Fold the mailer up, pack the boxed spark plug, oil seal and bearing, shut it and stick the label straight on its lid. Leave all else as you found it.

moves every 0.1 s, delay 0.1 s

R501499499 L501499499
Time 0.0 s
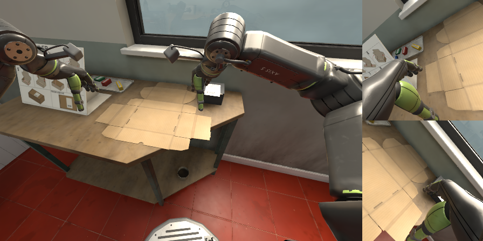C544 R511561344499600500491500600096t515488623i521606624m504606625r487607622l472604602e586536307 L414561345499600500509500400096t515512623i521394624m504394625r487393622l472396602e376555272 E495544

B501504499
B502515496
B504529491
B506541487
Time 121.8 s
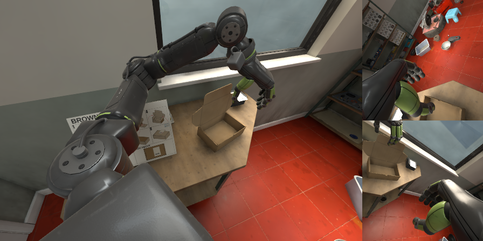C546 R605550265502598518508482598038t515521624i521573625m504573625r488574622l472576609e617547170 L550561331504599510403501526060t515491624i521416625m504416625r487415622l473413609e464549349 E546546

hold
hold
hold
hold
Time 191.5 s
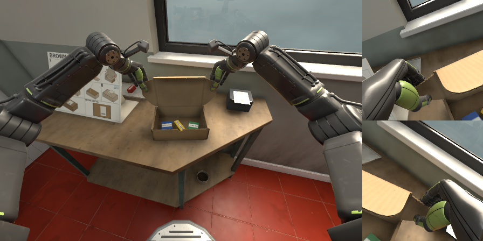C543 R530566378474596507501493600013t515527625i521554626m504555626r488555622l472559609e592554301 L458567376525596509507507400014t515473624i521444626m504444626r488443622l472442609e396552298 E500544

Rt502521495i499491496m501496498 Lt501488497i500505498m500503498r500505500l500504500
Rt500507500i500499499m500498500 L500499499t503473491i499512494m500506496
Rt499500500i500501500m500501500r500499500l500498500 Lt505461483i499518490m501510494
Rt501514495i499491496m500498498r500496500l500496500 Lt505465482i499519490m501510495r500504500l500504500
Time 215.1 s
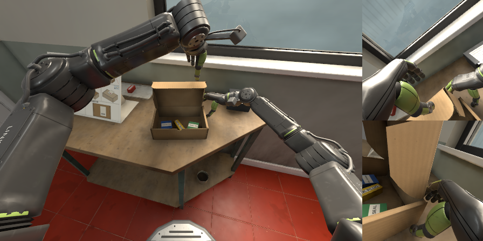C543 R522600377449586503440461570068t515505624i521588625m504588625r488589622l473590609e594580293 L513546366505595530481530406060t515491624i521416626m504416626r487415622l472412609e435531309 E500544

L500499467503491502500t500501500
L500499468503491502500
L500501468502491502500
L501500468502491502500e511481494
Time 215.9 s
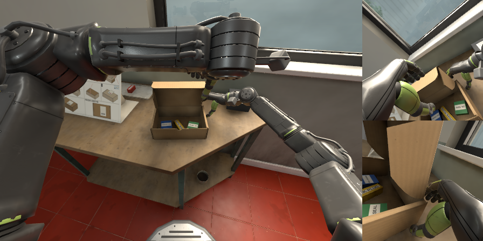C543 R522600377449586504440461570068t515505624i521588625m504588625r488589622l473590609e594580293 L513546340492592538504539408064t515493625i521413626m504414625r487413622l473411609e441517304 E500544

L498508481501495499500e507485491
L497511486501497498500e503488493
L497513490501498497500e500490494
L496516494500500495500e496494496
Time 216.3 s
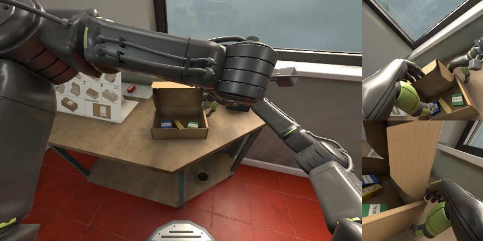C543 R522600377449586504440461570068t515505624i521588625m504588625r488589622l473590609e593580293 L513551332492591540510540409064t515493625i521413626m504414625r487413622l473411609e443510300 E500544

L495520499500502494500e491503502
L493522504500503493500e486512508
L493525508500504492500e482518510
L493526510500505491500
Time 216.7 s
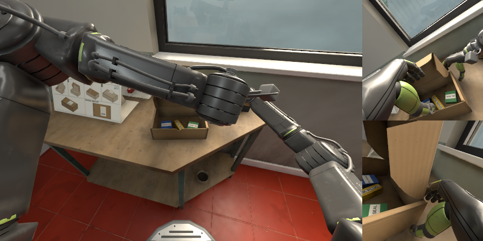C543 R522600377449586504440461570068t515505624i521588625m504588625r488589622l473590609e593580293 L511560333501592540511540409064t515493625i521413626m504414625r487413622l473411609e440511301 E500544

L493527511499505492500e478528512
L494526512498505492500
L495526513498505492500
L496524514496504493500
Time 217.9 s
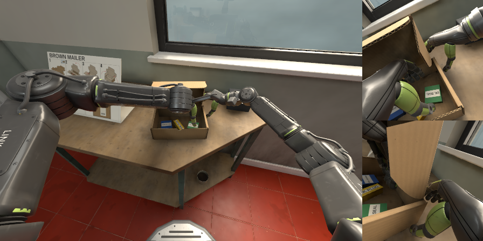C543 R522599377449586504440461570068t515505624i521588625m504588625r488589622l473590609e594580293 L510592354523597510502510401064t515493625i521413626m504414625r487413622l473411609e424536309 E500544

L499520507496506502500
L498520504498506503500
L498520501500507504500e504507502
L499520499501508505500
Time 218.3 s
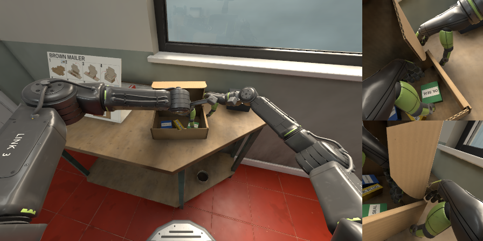C543 R522599377449586504440461570068t515505624i521588625m504588625r488589622l473590609e594580293 L510601357519598503493505400064t515493625i521413626m504414625r487413622l473411609e425541310 E500544

L498519499501507504500
L498512499501504502500
hold
hold
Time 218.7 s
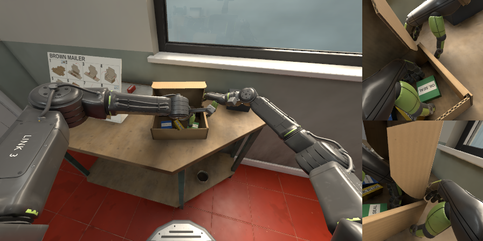C543 R522600377449586504440461570068t515505624i521588625m504588625r488589622l473590609e594580293 L509608357515599503484505401064t515493625i521413626m504414625r487413622l473411609e426544310 E500544

hold
Lt499489500i500511500m500512500r500512500l500510500
hold
Li500511500m500512500r500512500l500510499
Lt500489500i500506500l500502499
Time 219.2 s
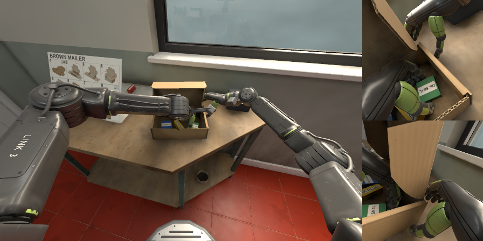C543 R522600377449586504440461570068t515505624i521588625m504588625r488589622l473590609e594580293 L509608357515599502484505401051t515489625i521423626m504424625r487424622l473421610e426544311 E500544

Lt500499500i500501500m500501500r500505500l500506500
Lt500493499i500503499
Lt500487499i500505499m500502499
Lt500484498i500506499m500503499
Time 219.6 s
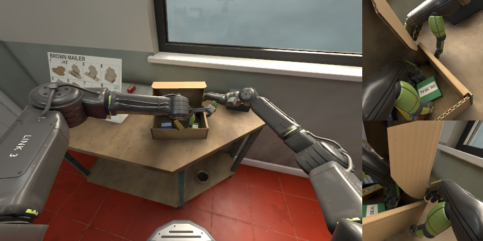C543 R522600377449586504440461570068t515505624i521588625m504588625r488589622l473590609e594580293 L509608357515599502484505401048t515489625i521426625m504426626r487429622l473427609e426544310 E500544

L498501499501498500500t500483498i500507499m500505499r500502500l500502500
L497500500501495500500i500508499m500506499r500503500l500503500
L496499500501492500500t500484498i500509499r500504500l500504500
L496499499501491500500m500507499
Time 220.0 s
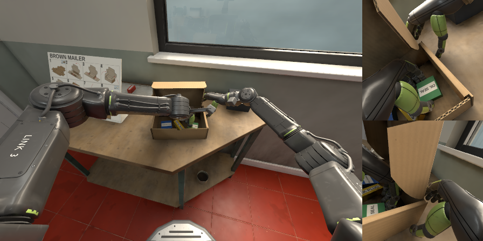C543 R522600377449586504440461570068t515505624i521588625m504588625r488589622l473590609e594580293 L508608357514599503489505401045t516487624i521427625m504426625r487432622l473429609e426544311 E500544

L496500498501491500500
L496501498500491500500
L496502498500493500500t500492499i500505499m500503499
Lt500501500i500501500m500500499
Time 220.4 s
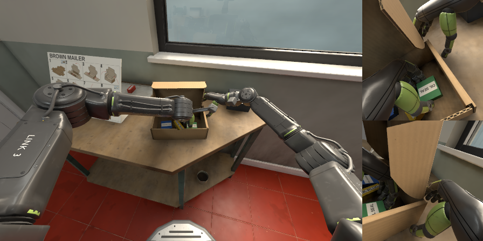C543 R522600377449586504440461570068t515505624i521588625m504588625r488589622l473590609e594580293 L507608357514599505502505400045t516486624i521427626m504426626r487434622l473432609e428544311 E500544

Lt500503500i500498500m500498500r500497500l500497500
Lt500505500i500496500m500496500r500495500l500495500
Lt499509500i500488500m500489500r500488500l500485500
Lt499510500i500488499m500489499r500487500l500486500
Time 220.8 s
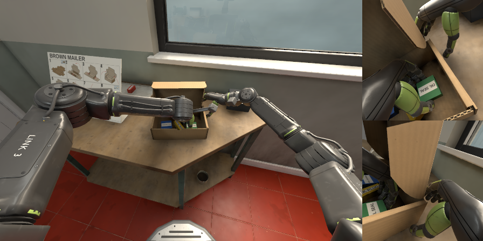C543 R522600377449586504440461570068t515505624i521588625m504588625r488589622l473590609e594580293 L507608357514599506503505400049t516487624i521423626m504423626r487430622l473428609e428544311 E500544

Lt498511500i500493499r500487500
Lt498510500i500499500m500499500r500492500l500495500
Li500502500l500497500
Lr500498500
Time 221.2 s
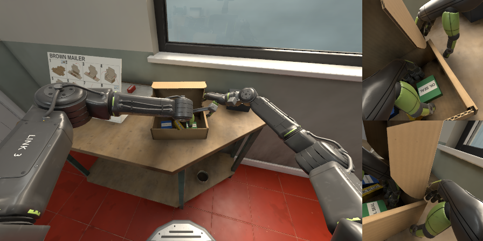C543 R522600377449586504440461570068t515505624i521588625m504588625r488589622l473590609e594580293 L507608357514599506503505400064t515493624i521414625m504414625r487416622l473414610e428544311 E500544

Lt499506500
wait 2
L502489498500500497500t499504499e499493499
L504475498500500495500t499503499
L504466498502500494500t500495500
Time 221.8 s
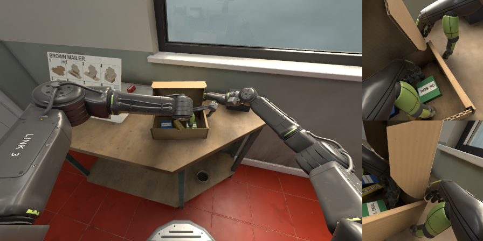C543 R522600377449586503440461570068t515505624i521588625m504588625r488589622l473590609e594579293 L508605357516599505503504400068t514499624i521416625m504415625r487415622l473413610e428543310 E500544

L503468494503500494500t501493500
L502471489506500495500t501493500
L500473484509499497500
L498475479511498499500t500498500e496484496
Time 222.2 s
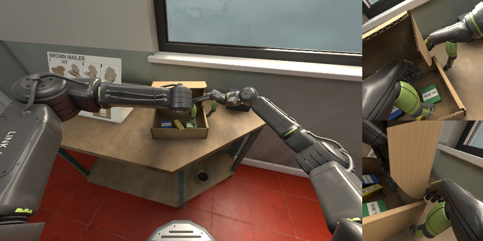C543 R522599377449586504440461570068t515505624i521588625m504588625r488589622l473590609e594579293 L509591354524596512504511401062t515492624i521416625m504415625r487415622l473413610e424538309 E500544

L498476475512498500500
L498476474512498501500
L498476476511497503500t500499500i500501500r500502500l500502500
L500475478509497504500t500493500i500503500m500502499
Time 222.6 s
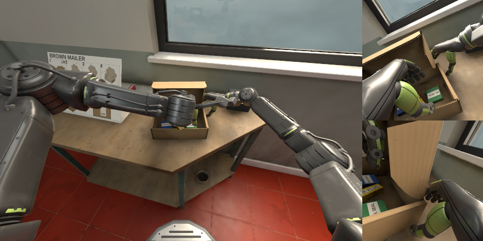C543 R522600377449586504440461570068t515505624i521588625m504588625r488589622l473590609e594580293 L509581344523593530507529404060t515491624i521416625m504415625r487415622l473413610e423531308 E500544

L502474480506497505500t500499500i500501500m500501500e518477495
L504471482504496507500t500493500i500504500m500503500
L505470484502495509500t500501500i500501500m500501500
L506470486501494509500i500500501m500501500
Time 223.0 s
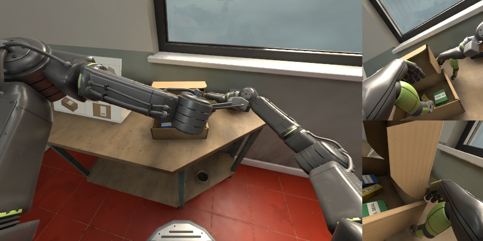C543 R522600377449586503440461570068t515505624i521588625m504588625r488589622l473590609e594580293 L510569337513591539510538408053t515486624i521419625m504417625r487417622l473415610e430522306 E500544

L505470487501494509500i500499500
L505471490500496509500t500502500i500499500
L505473493499497508500
L504476499499499506500e511485491
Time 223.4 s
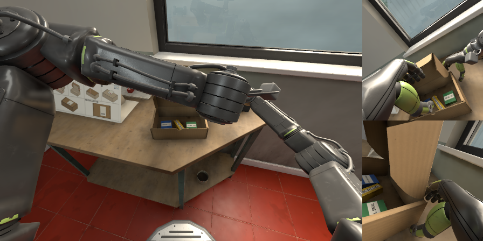C543 R522600377449586504440461570068t515505624i521588625m504588625r488589622l473590609e594580293 L512557332498592540511540409055t515488624i521418625m504417625r487417622l473415610e440513302 E500544

L502479505500500505500
L501482511499502504500
L501485516498504503500
L500489523498506501500
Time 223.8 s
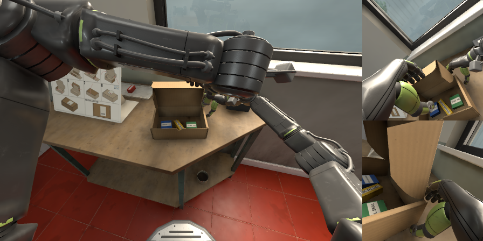C543 R522600377449586504440461570068t515505624i521588625m504588625r488589622l473590609e593580293 L513549336491592538507539408056t515489624i521418625m504417625r487417622l473415610e442508299 E500544

L499492528498508499500
L497495533497509498500
L497497537497510498500e485511506
L497498538497511498500e486512506
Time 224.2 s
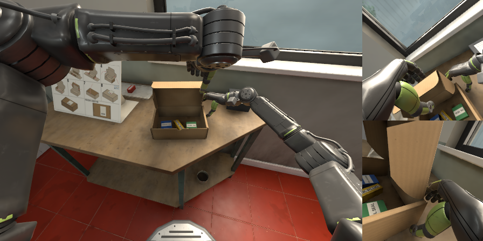C543 R522600377449586504440461570068t515505624i521588625m504588625r488589622l473590609e594580293 L513546349496594534496534406056t515489624i521418625m504417625r487417622l473415610e438511301 E500544

L498498539497512497500e488515507
L498498539497511497500
L497498536498510497500
L498498522499507497500
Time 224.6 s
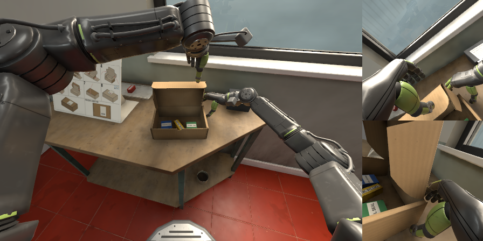C543 R522600377449586504440461570068t515505624i521588625m504588625r488589622l473590609e594580293 L513546366504596529482530406056t515489624i521418625m504417625r487417622l473415610e434516304 E500544

L498499507
hold
hold
hold
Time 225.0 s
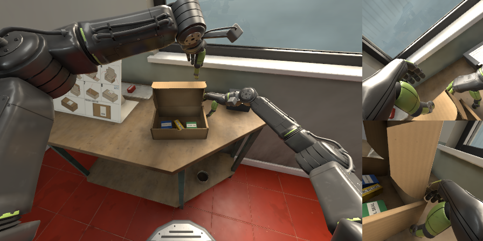C543 R522600377449586504440461570068t515505624i521588625m504588625r488589622l473590609e594580293 L512546370507596529478529407056t515489624i521418625m504417625r487417622l473415610e433519305 E500544

hold
L499500499
hold
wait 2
R500500494500501500500 L500509498499501501500
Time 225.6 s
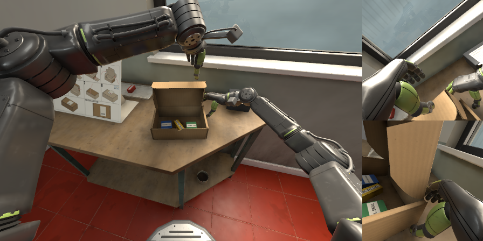C543 R522600377449586504440461570068t515505624i521588625m504588625r488589622l473590609e594580293 L512546370507596529478529407056t515489624i521418625m504417625r487417622l473415610e432519305 E500544

R501501489500502500500 L500519496498502501500
R501501491 L500519490
R501500496 L499513483498500500500t500498500i500501500r500501500l499501500
R499499497 L499511480t500499500m500501500e496499499
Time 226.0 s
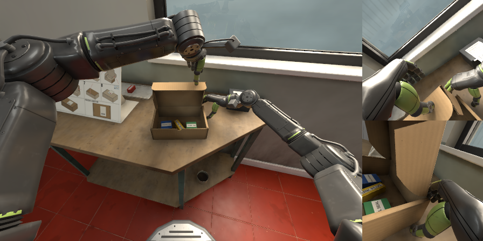C543 R522600375449586505441461571068t515505624i521588625m504588625r488589622l473590609e596580291 L513552368507596527476528407056t515489624i521418625m504417625r487417622l473415610e431522306 E500544

L499511481498500501500t500499500r500503500l500502500e496497498
R499499497 L500512482497500501500t500495500i500503500m500502500r500502500e497501500
R500499496 L500514482497500501500t501490500i500506500m500503500r500503500l500503500e498504501
R500499495 L499515483497500501500t501482498i500510499m500505499
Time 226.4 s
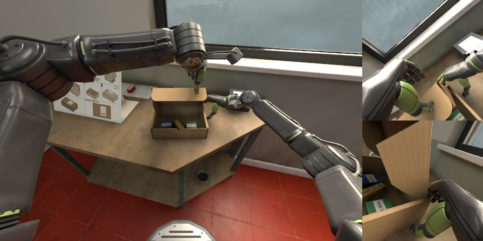C543 R522600374449586504441461571068t515505624i521588625m504588625r488589622l473590609e597580290 L513557360506597524476524406052t515486624i521419625m504418625r487419622l473417610e430522306 E500544

R499499495 L498515484497500501500t502483497i500510499m500507499r500504500l500503500
R499498496 L499516485497500500500t500506501i500499500m500503500
R499499497 L499518486t499512502i500499501m500502501r500503500l500503500
R499499498 L498520488500500500500t499515502i500497501
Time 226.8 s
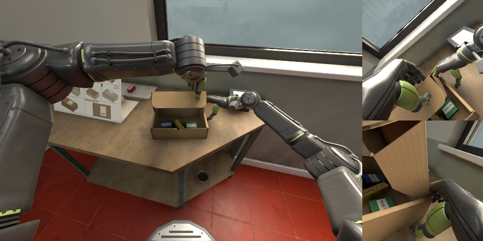C543 R523600372449586504441461571068t515505624i521588625m504588625r488589622l473590609e598580289 L513564353505598519476520405030t516471623i521427625m504425624r487422622l473420610e428523306 E500544

R499499498 L498520488503500500500i500501500m500501500r500502500l500503500
L498520490508500498500t500504500m500501500
L498521491512500497500t500494500i500503500r500506500l500506500e496508502
L497521493516500496500t500487499i500503500m500502500e497512503
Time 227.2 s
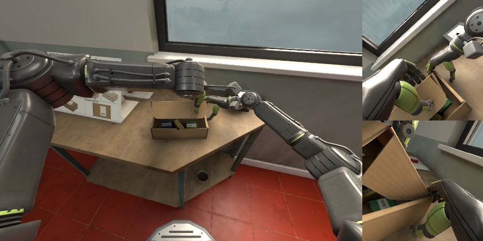C543 R522600372449586504441461571069t515505624i521589625m504588625r488589622l473590609e598580289 L513572349506597525476525406046t515486625i521424625m504425625r487425622l473423610e427527307 E500544

Ri500498501 L497520494518500496500e499517505
L497522494518500496500i500504499r500502500e502521506
L498521494517500496500t499493498e505521506
R499499499 L499515496510500497500t499494499
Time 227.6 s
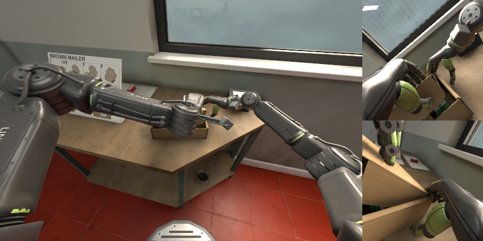C543 R523601372449586504441461571069t515505624i521589626m504588625r488589622l473590609e598581289 L512581347512587548478549416039t516480625i521425625m504426625r487430622l473428610e426534309 E500544

Lm500501500
L499501501501500500500
Ri501497500 Lt500494499
hold
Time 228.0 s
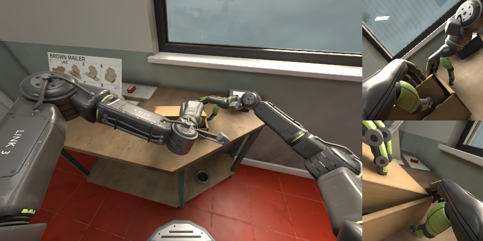C543 R523601372449586504442461571068t515505624i521589626m504588625r488589622l473590609e598581289 L512584345514582556480558421038t515480624i521426625m504427625r487430622l473428610e427538310 E500544

L499500502498500501500t500496499i500501500
L500501505492500502500t500499500
L501502507486499504500t500501500i500499500m500499500r500499500l500499500
L501502508483499504500t500502500i500496500m500497500r500496500l500496500
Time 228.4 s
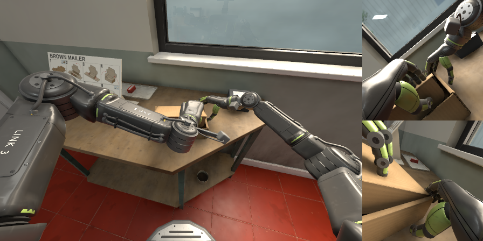C543 R523601372449586504442461571068t515505624i521589626m504588625r488589622l473590609e599581289 L513585346513585552479553418040t515481624i521426625m504427625r487430622l473428610e427537310 E500544

L501502507483500504500e502491498
L501503504483500504500e503490498
L501504500482501504500
L501504496483501504500t499494499
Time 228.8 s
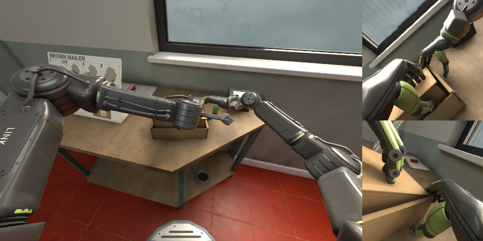C543 R523600372449586504442461571068t515505624i521589626m504588625r488589622l473590609e599580289 L513586348507595530477531408050t515488625i521423625m504423625r487427622l473424610e428533309 E500544

Ri501497499 L501505491486500503500t500493500i500501501m500500501r500501500l500501500
L499506487491500502500t500489499i500503500m501503500
L496508486495501501500t501486498i500506499m500505499
Ri500501500 L496511490i500506499r500497500l500496500
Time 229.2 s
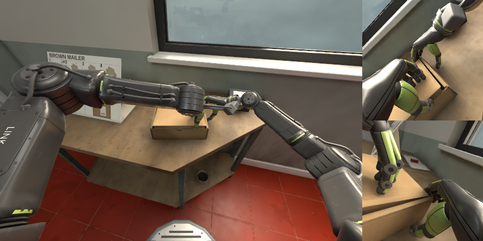C543 R522600372449586504441461571067t515505624i522586625m504588625r488589622l473590609e599580289 L513589343503599511476511404046t515483624i521423625m504421626r487427622l473425610e429533309 E500544

Ri499502501 L497512494501500500500t500496500i500503500r500502500l500503500
Ri499502501 L498510497t500500501r500503500
Lt500504502i500500501
Lt500506502i500500501m500501501
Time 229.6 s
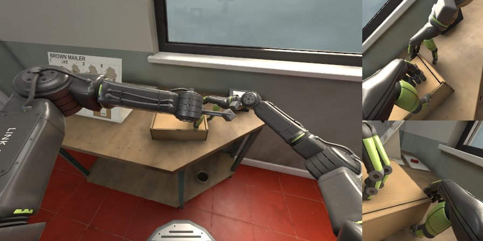C543 R523600372449586504441461571068t515505624i521588625m504588625r488589622l473590609e599581290 L512591341503599511475511404031t516472622i521426625m504425624r487428622l473426610e428534310 E500544

Lt500507502m500500501
R500497501 L498508500t500509502i500497500m500498501r500492500l500492500
R508488504 L498501500
R516478507t500507500i500495500m500494500r500495500l500495500 L498492500r500494500
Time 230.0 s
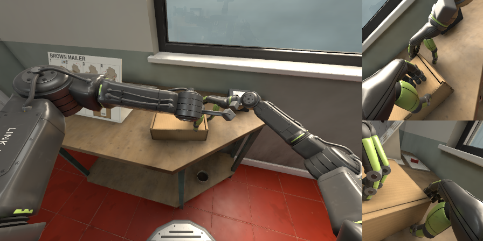C543 R523600372449586504441461571068t515505624i521588626m504588625r488589622l473590609e598580290 L512591341503599510475511404031t516473623i521427626m504426625r487429622l473427610e428534310 E500544

R520473506501503500500t500513500i500489500m500488500r500489500l500489500 L496482501500501500500i500499500m500499500r500499500l500499499e495489497
R520474503503506499500t500513500i500489500m500488500r500489500 L492478501500503500500t499500500i500502500m500501500r500502500l500502500e490487495
R520476498505510498500t500511500i500488500m500488500r500488500l499494499 L486480504500506500500t500499500i500503500m500503500r500503500l500504500e482492494
R519480493507515498500t500503500i500498500m500499500r500494500l499496499 L480483507499509500500r500503500e474496492
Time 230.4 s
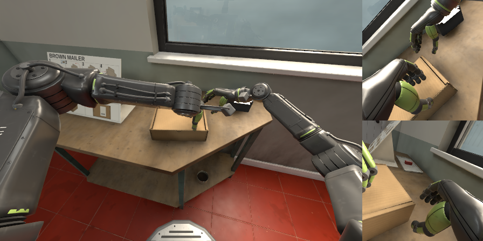C543 R531590374449586508444460573048t515516624i521579626m504578625r488580622l473580610e602576288 L511586341502600509473510404042t515481625i521424625m504424625r487423622l473421609e426531308 E500544

R519480490509519498500t501516497i500491498m500496499r500494500l500494500 L475483509499511500500t500499500
R518482487510520498500t500502500i500496500m500497500l500495500 L473485510499513500500
R517482485510520499500t500499500i500499500m500498500l500497500 L472485510499513500500
R516483485510521499500t501509498i500493499m500496499 L471485511498513500500
